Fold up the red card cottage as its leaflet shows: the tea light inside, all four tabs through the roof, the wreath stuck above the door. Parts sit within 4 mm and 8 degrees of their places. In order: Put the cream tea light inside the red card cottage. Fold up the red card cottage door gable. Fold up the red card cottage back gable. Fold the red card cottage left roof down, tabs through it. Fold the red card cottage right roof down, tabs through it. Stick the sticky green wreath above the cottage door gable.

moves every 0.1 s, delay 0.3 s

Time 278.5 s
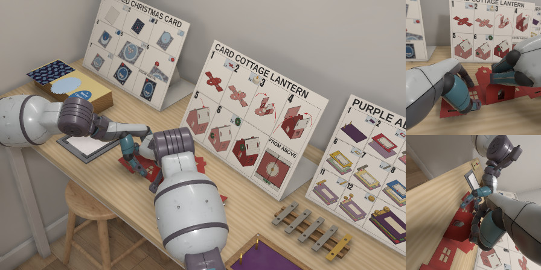C539 R479736504534585540426497567000t524548633i528565635m509554585e504726364 L464750518544582464438499422025t523473653i522410655m509445579e310729532

R513481515492499507500t500499500i500503500m500500506
R521486524487499511500t500495500i499508500m500500506e498475539
R526493532484498513500t500499500i500504500m499500506
R530502536484498514500t500496500i499506500
R529512536486498513500t500498500i500502500m500500502
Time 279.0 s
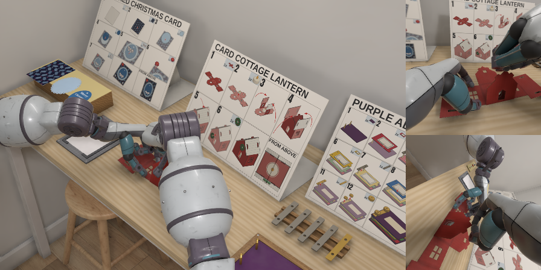C539 R482728507528590535426497567000t524547633i528567635m509554589e504719374 L464750518544582464438499422025t522473653i522410655m509445579e310729532

R528524532489499510500t500495500i499505500
R525534529492500506500t500498500i499502500
R521540524494501503500t500496501i499504500
R517542520496501502500t500496501i499504500e484502525
R512538514e488505516
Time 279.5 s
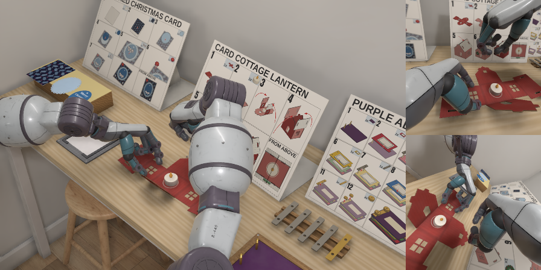C539 R497735524505599511424496565002t524542633i527575635m509554593e496711400 L464750518544582463438499422026t522474653i522411655m509445579e310729532

R509531509i500502500e493505510
R505520504500500499500
R502512502
hold
R500502500
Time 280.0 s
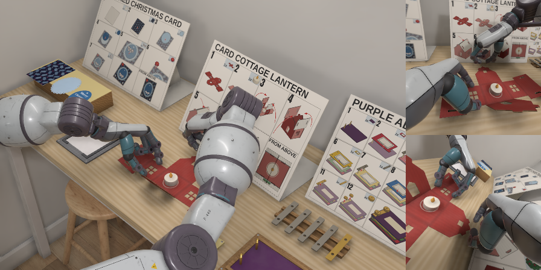C539 R502750531502600507424497565008t524538634i526579635m509554593e490713409 L464750518544582463438499422026t522474653i522411655m509445579e310729532

hold
hold
hold
R500502500
R500506500499500499500
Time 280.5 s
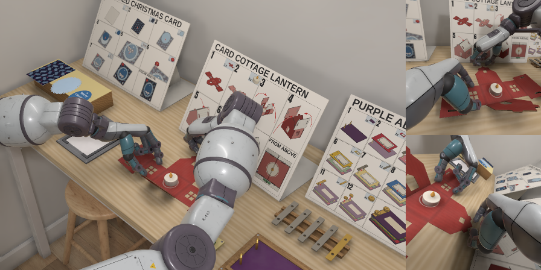C539 R502752531502600507424497565008t524538634i526579635m509554593e490713409 L464750518544582463438499422026t522474653i522411655m509445579e310729532

R500507501
R500505501
R500503500
R500503500
hold
Ri499501501
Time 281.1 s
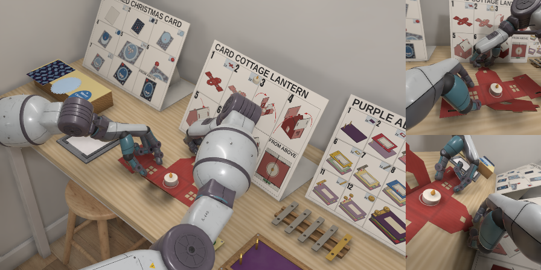C539 R502754531503600506424498565008t524538633i526578635m509554593e490714409 L464750518544582463437499422026t522474653i522411655m509445579e310729532

hold
Ri499502501
Rt501500500
hold
Ri499502502
R500502500500500499500t501502500i500500502
Rt500505500i500496501
R500503500
R500504499t499504500i500495500
Rt500503500i501495500
hold
Rt500503500i500496501
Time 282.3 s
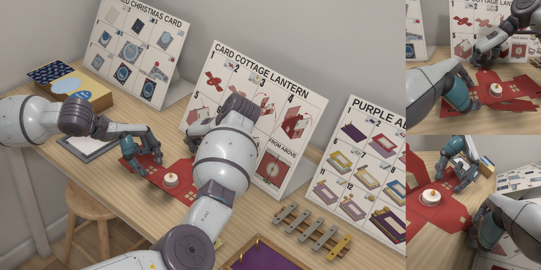C539 R502754531504600506424499565002t524542633i527574635m509554593e490714409 L464750518544582463437499422026t522474653i522411655m509445579e310729532

R500503499t500503500i500496501
R500503498t500503500
R500503498t500504500i500496501
R499503498t500504500
Rt500505500
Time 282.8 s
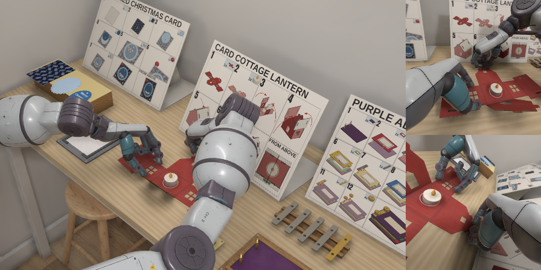C539 R501754531504600506424499565000t524546633i527569635m509554593e490714408 L464750518544582463437499422026t522474653i522411655m509445579e310729532

Rt500502498i500498499m500500499
Rt501505497i501496498m500500496
hold
Rm500500496
R500502499m500500496
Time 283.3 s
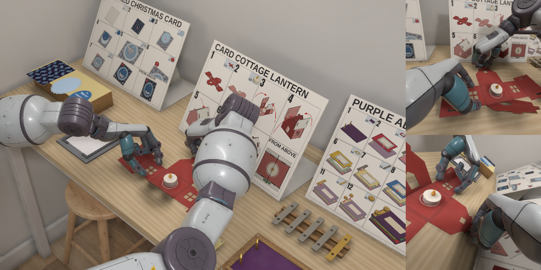C539 R501754530504600506424499565000t524548634i527567636m509554593e490715408 L464750518544582463437498422026t522474653i522411655m509445579e310729532

R500500499
R500496499m500500496
R500492499
R499488498m500500496
R498486498
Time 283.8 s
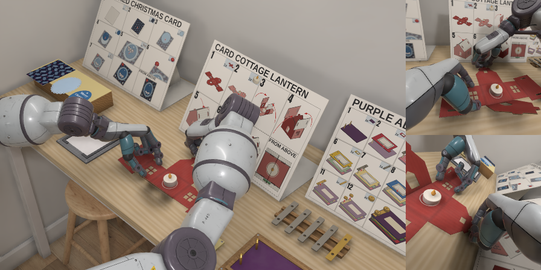C539 R501754530504600506424499565000t524548634i528567635m509554586e490714407 L464750518544582463437498422026t522474653i522411655m509445579e310729532

R498488498
R498493499m500501498
hold
hold
hold
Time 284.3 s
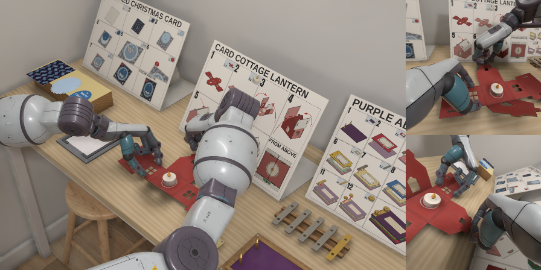C539 R501748529504600506424499565000t524549633i528566636m509554582e491713407 L464750518544582463437498422026t521475653i523412655m509445579e310729532

R499496499498500502500
R497491498496500504500
R495484496494500507500
R492481493492500508500
R490480491490500509500
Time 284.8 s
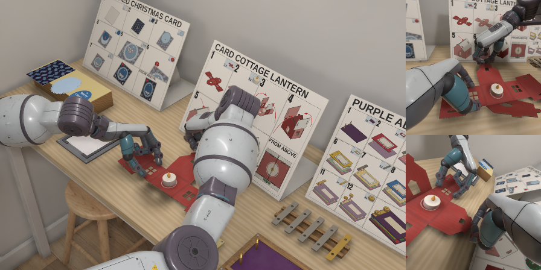C539 R501746529502600504424499565000t524549633i528567636m509555580e491711408 L464750518544582463437498422026t521475653i523413655m509445579e310729532

R489482489488500510500
R488486488487500511500
R487489486486500512500
R487493485486500512500
R486496484486500511500e495496508 L501502501
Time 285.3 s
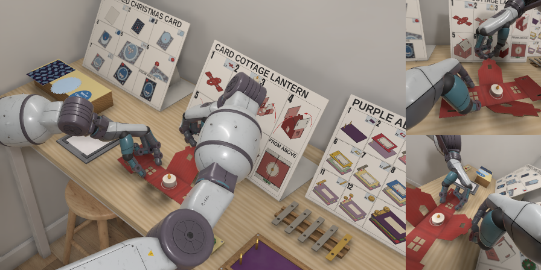C539 R495737523486598488425498566000t524549633i528566635m509555580e488705414 L464750518543582463437498422026t522476653i522413655m509445579e310729532

R486500483487500510500e498501502
R486501482489500509500e502506497
R485504482491500508500e505510490
R484505482494500506500e511510484
R485507482496500504500e512512479
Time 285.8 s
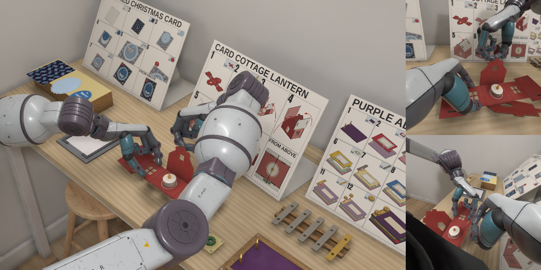C539 R488734514469589467425499567000t524550633i528566635m509555580e487705416 L464750518544582463437498422026t522476653i522413655m509445579e310729532

R486509482
R488509486
R491507490t500501500i500498500m500500501
R496504495m500499503
R498502498i500499499
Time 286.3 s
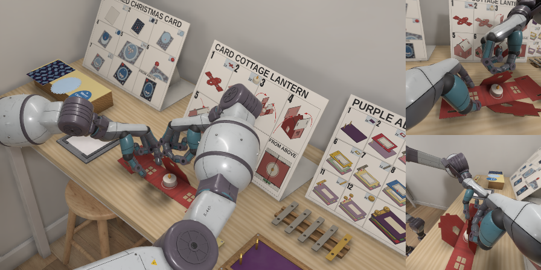C539 R480737505464585462425499567000t524550633i528566635m509555580e492711406 L464750518544582463437498422026t522476653i522413655m509445579e310729532

Rm500500503
Rm500500502
hold
R501499501
R501496501
R501491501t500500499m500500501
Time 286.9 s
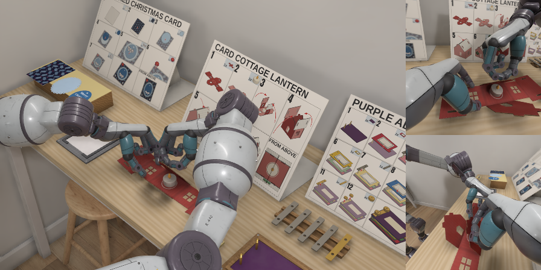C539 R479738504464585462426498567000t524549633i528566635m509554585e493713404 L464750518544582463437498422026t522476653i522413655m509445579e310729532

R500487501501501499500t501498500i500502500m500500503
R500484500503502496500t500496500i499504500m500498505
R500483499506504493500t500493500i499508500m500498505
R500483498510507489500t500497500i499504500m500499504
R500486498513510486500t500495500i499506500e520497464
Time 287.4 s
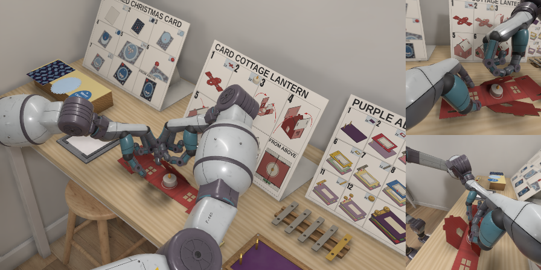C539 R479733504465587464426499568000t524548633i528568635m509554587e494711404 L464750518544582463437498422027t522476653i522413655m509445579e310729532

R499490497515511484500t501498500i500503500m500501502
R499493497516511483500t500495500i499506500m500501502
R498496498515510484500t500498500i500502500m500501501
R498500498513509487500t500495500i499504500
R499507499509506491500t500498500i500501500
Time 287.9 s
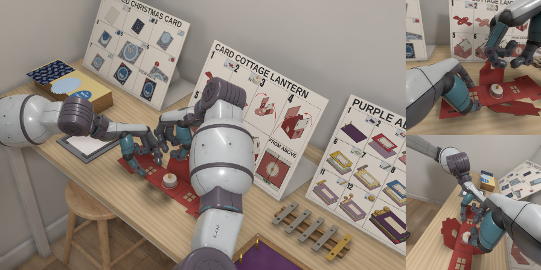C539 R479727504485598487438501578003t524541633i527576635m509553592e502710387 L464750518544582463437498422026t522476653i522413655m509445579e310729532

R500513499505504495500t500495500i499505500
R501518500503502498500t500493500i499507500
R501521500t500491500i499510500
R500521500t500490502i499509500
R500520500t500493501i499506500e499507496
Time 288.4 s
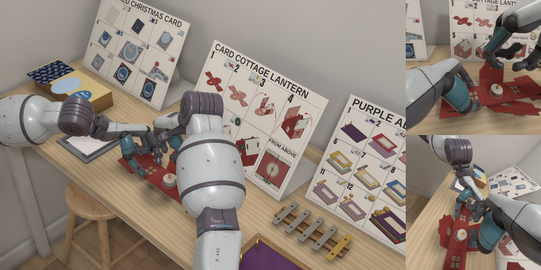C539 R479731504499600502446498584013t524535633i526582635m509554592e505714378 L464750518544582463437498422026t522476653i522413655m509445579e310729532

R500520500
R501518500t500498499
R500514500
R500510500
R500506501
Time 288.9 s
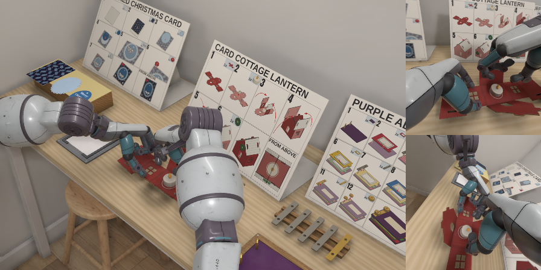C539 R479741504499600502446498584027t524525634i525591635m509554592e504718375 L464750518544582463437498422026t522476653i522413655m509445579e310729532

hold
hold
hold
R500504500
R500509499
R500516499500499500500
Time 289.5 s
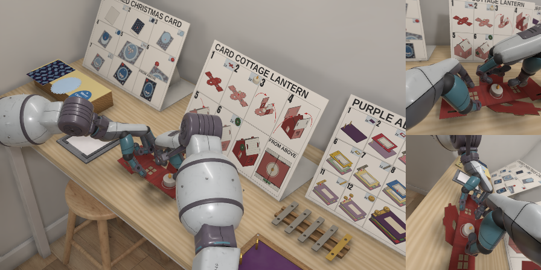C539 R479744504499600502446497584027t524525633i525591635m509554592e504720375 L464750518544582463437498422026t522476653i522413655m509445579e310729532

R501519500
R500518500
R500514500
R500507500
hold
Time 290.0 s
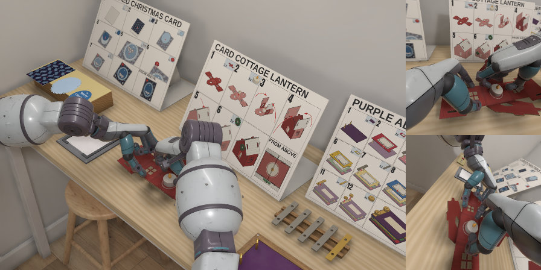C539 R479751504499600502445497584027t524525633i525591635m509554592e503723374 L464750518544582463437498422026t522476653i522413655m509445579e310729532

hold
Rt500501500i500498500
Rt500505500i500495500
hold
Rt500504500i500495500
Rt500503500i500495500
Ri501495500
